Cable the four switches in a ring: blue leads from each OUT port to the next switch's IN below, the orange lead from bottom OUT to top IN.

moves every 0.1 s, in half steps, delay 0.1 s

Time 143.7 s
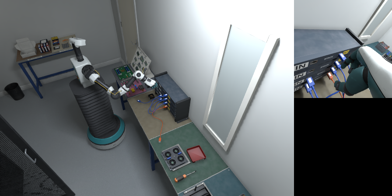C545 R500820606529595507587477456020t515522625i515571626m506544574r490540566l479539560e401825594

R446504546471438506500
R446510546472438510500
R445516545474438514500
R443524543477438520500
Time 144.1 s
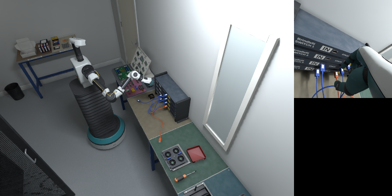C545 R488822615523597497597477504020t515522625i515571626m506544574r490540566l479539560e393817577

R443534540479438524500
R447546536486444525500e485406463
R452554530493448526500e487420472
R453564523500452527500e496446486
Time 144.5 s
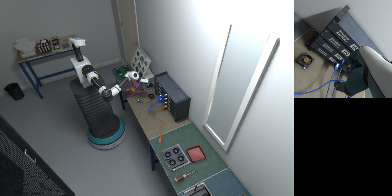C545 R476831622509599490589497546020t515522625i515571626m506544574r490540566l479539560e389800566

R456584514509456529500e492474493
R459590507517466529500e493502496
R466576502523482523500e501468498
R475558502522496517500e509424502
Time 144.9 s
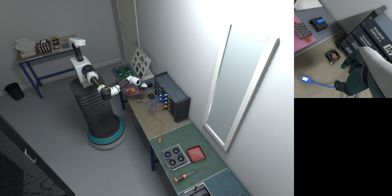C545 R466849625490600499571508570020t515522625i515571626m506544574r490540566l479539560e388793564

R480546498521504513500e510446506
R479552500522504514500e491532495
R476566497523500513500e475608489
R470582498523496513500
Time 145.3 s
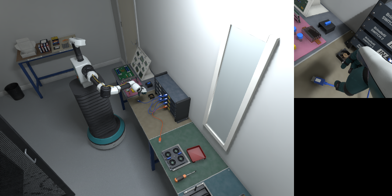C545 R461861625480597515571504570020t515522625i515571626m506544574r490540566l479539560e388786563

R476570500516494509500
R485552502507494504500
R493524505502496501500
hold
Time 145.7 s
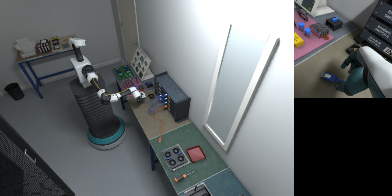C545 R457875625474594524568500573020t515522625i515571626m506544574r490540566l479539560e383809564

R499498502
hold
R499500502
R496514505503500503500
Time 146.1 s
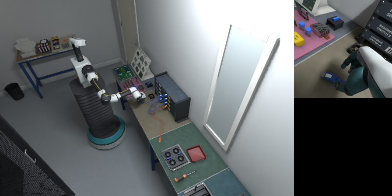C545 R457875626474594523568501573020t515522625i515571626m506544574r490540566l479539560e383811565

R489532509506500505500
R487544512508500507500
R488548511506498505500
R492540509
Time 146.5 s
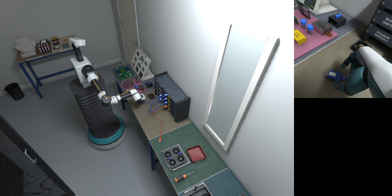C545 R456882627471592527568500573020t515522625i515571626m506544574r490540566l479539560e381820568

R496530505502500501500
R499514502
hold
hold
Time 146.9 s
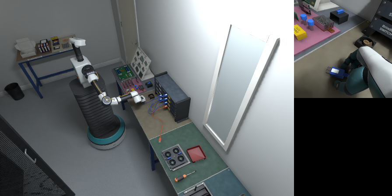C545 R455889628469591529568500574020t515522625i515571626m506544574r490540566l479539560e380827572

Rt500506500i500494500
hold
Rt500506500i500494500
Rt500506500i500494500
Rt500505500i500494500
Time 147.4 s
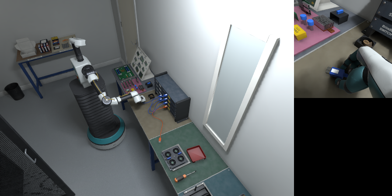C545 R455889628469591528568500574010t515529625i515565626m506544574r490540566l479539560e380827572

Rt500503500
Rt501507498i501492498m500500499l500500499
Rt501514495i502487495m500500497r500500497l500500497
Rt502518493i503482493l501500497
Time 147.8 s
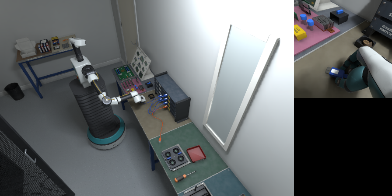C545 R455889628469591528568500574007t515530625i515562626m506544573r490540566l479539559e380827572

Rt502518494m500500497r500500497
Rt502518494i503482494m500500497r500500497l501501497
Rm500500497
R497498503m500500497r500500497l500500498
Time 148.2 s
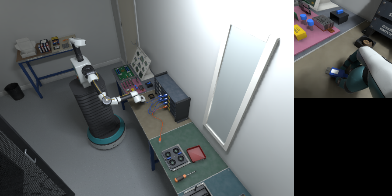C545 R455889628469591528568500574006t515531624i515561626m506544570r490540561l479540555e380827572

R497494503m500500497r500501497l500500498
R499472502497502500500
R500444500492504501500m500500497r500501498l500501498
R503418500477504499500
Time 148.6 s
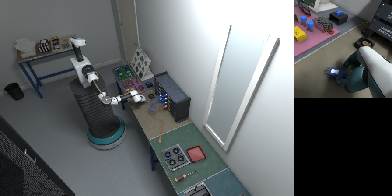C545 R455885628470591527568501573007t515531624i515561626m506544566r490541558l479540553e380825571

R507402501464502495500m500500497r500501498
R510400501455506490500
R513408498452516485500m500501498r499501499l500501499
R521418492459530480500
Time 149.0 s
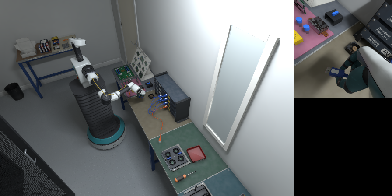C545 R457866626475597503572517567007t515531624i515561626m507544563r490542557l479541552e384811565

R529430485472544478500
R536444481484552475500
R538458478493554475500
R540470476501556477500
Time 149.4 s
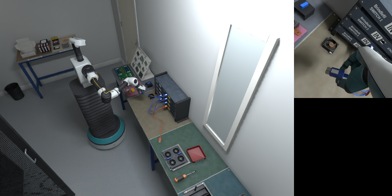C545 R464853622490599490592513537007t515531624i515561626m507545562r490542556l478542551e385804564

R540478476507556477500
R538482478510554477500
R537484479514554478500
R537486482517554478500
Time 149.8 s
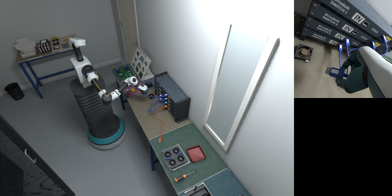C545 R473849617504600497600496497007t515531624i515561626m507545562r490542556l478542551e385813567

R537488482520554477500
R537490482523552477500
R537490482524550479500
R536492486527550481500
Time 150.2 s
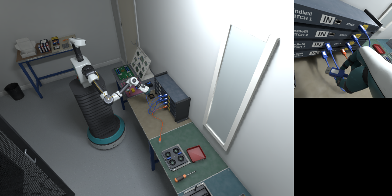C545 R482846613521597509589485458007t515531624i515562626m507545562r490542556l478542551e385827576

R536492489530550484500
R536494492533548487500
R541496493535548488500
R548498497533548487500
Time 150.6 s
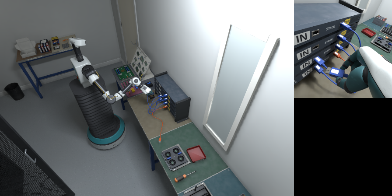C545 R491845611537591521566490426007t515531624i515562626m507545562r490542556l478542551e388836587

R555500504529546485500
R553502512518534486500
R544502517508518491500
R523500513
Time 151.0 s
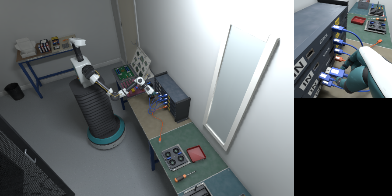C545 R503846612551583524542500409007t515531624i515562626m507545562r490542556l478542551e395840604

R506498505
R497496500498502499500
R496496499
hold
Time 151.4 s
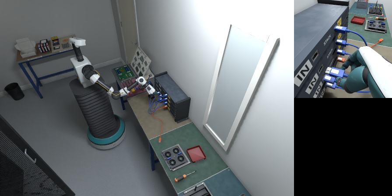C545 R506846613552582523540500408007t515531624i515562626m507545562r490542556l478542551e397840609

hold
hold
hold
R499496502
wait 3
R505496507498500496500
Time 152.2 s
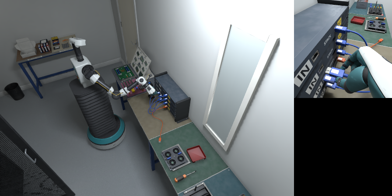C545 R506847613552582523540500408007t515531624i515562626m507545562r490542556l478542551e397840609

R511496512497500492500
R512496513497500492500
R511496509
R510496506
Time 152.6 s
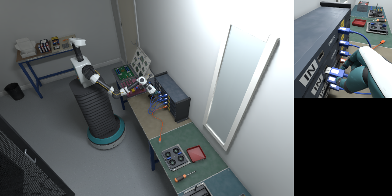C545 R509847615556580522540497408007t515531624i515562626m507545562r490542556l478542551e398840612

R507496504
R505496504
R502496504
hold
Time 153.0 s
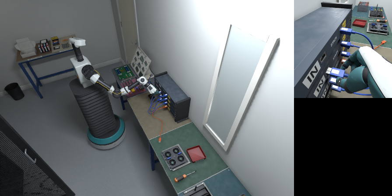C545 R510847615556580521540497408007t514532624i515562626m507545562r490542556l478542551e399840614

hold
R505496510t504521493i504478491m500500501r500501500
R511496515t506531488i506468485
R515496519t507532486i507467483
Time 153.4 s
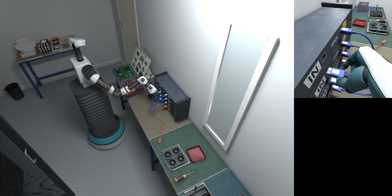C545 R511847616556580521540497408007t514532624i515562626m507545563r490542556l478542551e399840615

R518496519t506532486
R521496521i507466483
R521496524t506532486
R520496523
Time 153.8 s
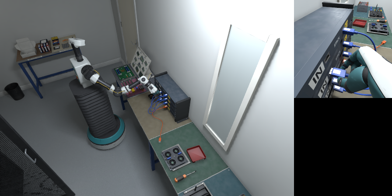C545 R512847616556581520539496408005t511533623i515562626m507545563r490543556l478542551e401838619

hold
hold
hold
R517498526t511531486i507464482r500501499
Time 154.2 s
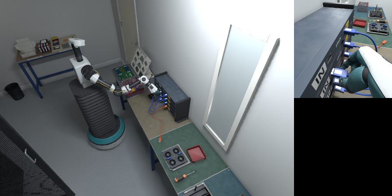C545 R513846617556581520539496408004t507535623i515563626m507545563r490543556l478542551e402838620

R520496531t511532485i507463481
R521496534
R513500530
hold
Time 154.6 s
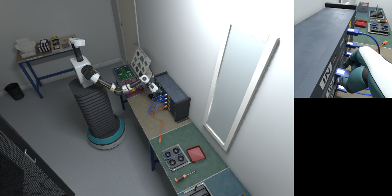C545 R515846619556581520538496408003t508537622i515566626m507545563r490543556l478542551e403837623

R513500525
hold
hold
R505500515
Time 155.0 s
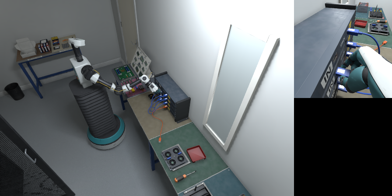C545 R515846619556581519538496408003t507539621i514568626m507545563r490543556l478542551e403837624

R498500509
R492500503
R487498502
R489498504
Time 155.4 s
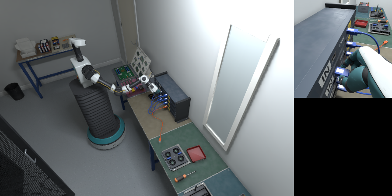C545 R514846619556580520539496408003t510538622i516568627m507545563r490543556l478542551e402838621

hold
hold
Rt503515494i502477493
Rt499500500i499500500
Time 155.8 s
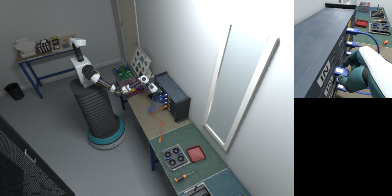C545 R514846619556580521539496408003t512538622i516567627m507545563r490543556l478542551e401839620

Rt500498500i500502500
Rt500496500i501503500
Rt501489501i501505499m500499503r500499502l500499501
Rt502489501i499502498m500499506r500496504l501497503
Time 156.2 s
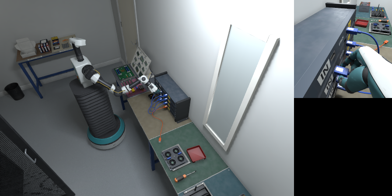C545 R513846619556580521540496408009t511535622i516573627m507545563r490543556l478542551e401839620

Rt503491502i499500498m500498507r500499505l501498505
Ri499497499m500500506r500499503
Rt502497501i500497500m500500505r500501504l500500502
Rr500501503l500501503
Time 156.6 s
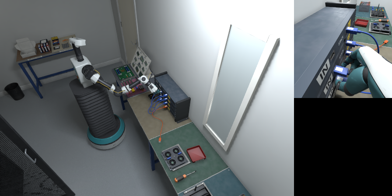C545 R513846619556580522540497408019t514524624i515573625m507544571r490541561l479539556e401839619

Ri500498500r500500503
Ri500498500l500500502
Ri500497500r500499501
R491486498r500499501l500500501
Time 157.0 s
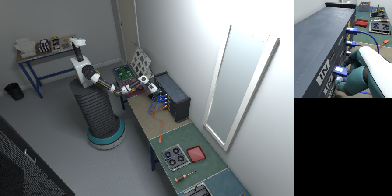C545 R513846619556580522540497408019t515523624i515572625m507543574r490541564l478540558e401839619

R481468494r500499501l501500501
R467446487494498500500r500500501
R452428476484494500500r500500501
R444428467470486498500i500501500
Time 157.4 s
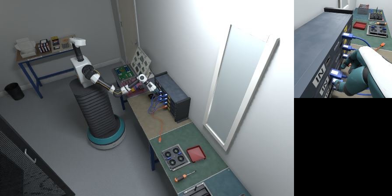C545 R508839617556581520541494409018t515523624i515570625m507543574r490540566l479539559e400839616

R445442460457478494500
R449460455447474496500t500499500
R453476451445474502500
R457488449444476512500
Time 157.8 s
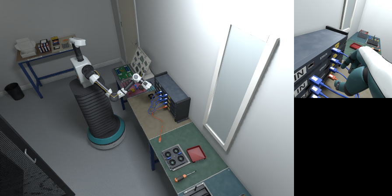C545 R497829607556583501554465424019t515523624i515571625m507544574r490540566l479539560e394839599

R461496447445480521500
R466504448446484527500
R468510448445484532500
R470514449448484534500
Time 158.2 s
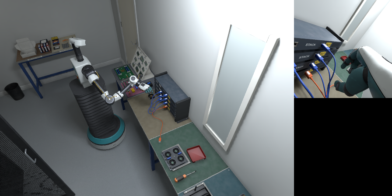C545 R489829594544586474571449451020t515522624i515571625m507544574r490540566l479539560e387831580

R473520446449486537500
R475528446453488541500
R476540442456490547500
R479552436465490549500
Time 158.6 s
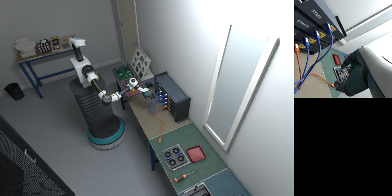C545 R483835581524581446588459477020t515522624i515571625m507544574r490540566l479539560e383818568

R483568429476494548500
R487572430489498543500
R489574437498500538500
R491562447499500528500
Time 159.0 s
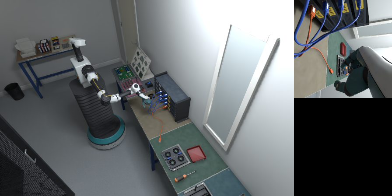C545 R478850566499576435598488485020t515522624i515571625m507544574r490540566l479539560e382813565

R491546462497496516500
R493526478496496507500
R495508490497498503500
hold
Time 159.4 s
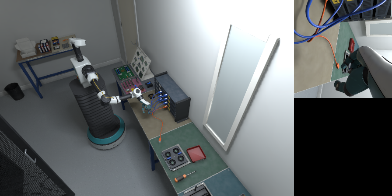C545 R477859558491574434599500486020t515522624i515571625m507544574r490540566l479539560e381816566

hold
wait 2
B500498500
B499494500
B499487499
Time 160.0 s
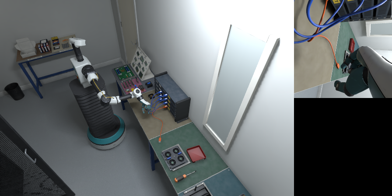C545 R477859558491574434599500487020t515522624i515571625m507544574r490540566l479539560e381817566

B498480498
B497473498
B496468498
R499496502 B496463497
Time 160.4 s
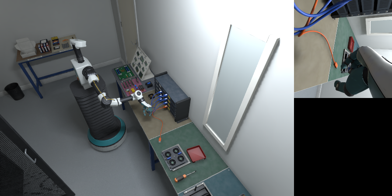C545 R480859550491574434599500486020t515522624i515571625m507544574r490540566l479539560e384817559

B496461497
B496458497
B496457497
B496458496
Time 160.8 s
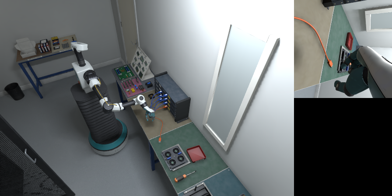C545 R487859531490574434599500485020t515522624i515571625m507544574r490540566l479539560e390817543

B495459497
B495460497
B496464497
B497470497
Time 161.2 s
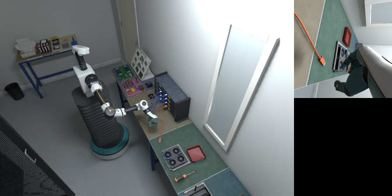C545 R493859513490574434599500484020t515522624i515571625m507544574r490540566l479539560e397817526

B497474498
B498481499
B499487499
hold
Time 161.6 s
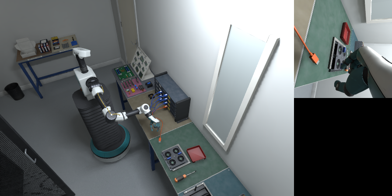C545 R497859503489574434599500484020t515522624i515571625m507544574r490540566l479539560e400817515

hold
hold
hold
hold
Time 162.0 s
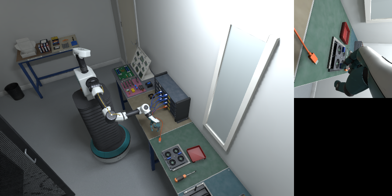C545 R497858503489574434599500484020t515522624i515571625m507544574r490540566l479539560e401817513

hold
hold
hold
hold
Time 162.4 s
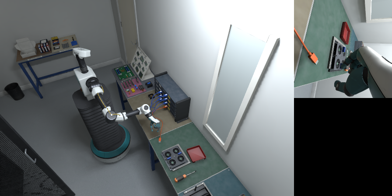C545 R497859502489574434599500484020t515522624i515571625m507544574r490540566l479539560e401817514

R512478508
R528468514
R542500521
R548542527
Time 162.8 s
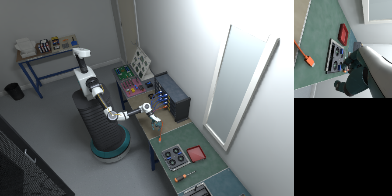C545 R501855504489574434599500483020t515522624i515571625m507544574r490540566l479539560e403822518

R540578527
R524594518
R506586508
R499560502498498499500
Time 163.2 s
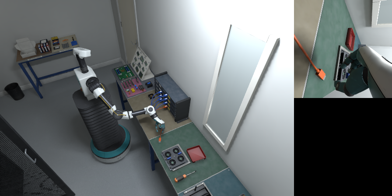C545 R509872508488574434599501483020t515522624i515571625m507544574r490540566l479539560e410838537

R497532500
hold
hold
hold
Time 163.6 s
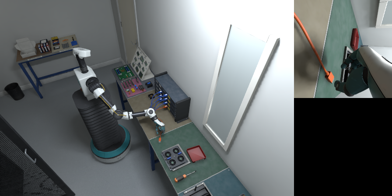C545 R509879508489574434599500484020t515522624i515571625m507544574r490540566l479539560e410841541

R495510488
R494526476
R493536472
R493536475501498498500
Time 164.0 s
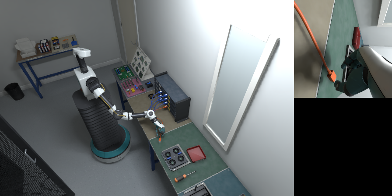C545 R508882505489574434599500484020t515522624i515571625m507544574r490540566l479539560e409841541

R493532483
R497526495
R499514502
hold
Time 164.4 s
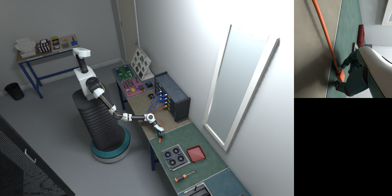C545 R508890502490574434599500485020t514522624i515570625m507544574r490540566l479539560e409842542

Ri500501500
Rt501500500
Rt501505500i500496500
hold
Ri500495500
Rt501505500i500495500
